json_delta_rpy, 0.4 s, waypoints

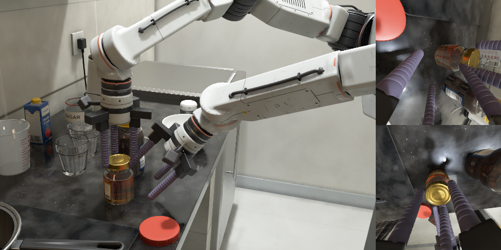R 789 -249 106, 1 0 -100, -14 -99 0, 57. L 734 -209 60, 54 -37 -76, 63 -42 66, 87. Camera 1054 500 506, -48 -80 -37, -87 50 4

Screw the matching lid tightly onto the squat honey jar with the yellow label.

{"right": {"position": {"x": -1.5, "y": 3.0, "z": -4.1}, "rotation": {"roll": 0.1, "pitch": 0.4, "yaw": 0.1}, "grip": 0.41}, "left": {"position": {"x": 0.0, "y": 0.5, "z": -0.2}, "rotation": {"roll": -0.1, "pitch": -0.1, "yaw": 0.0}}}
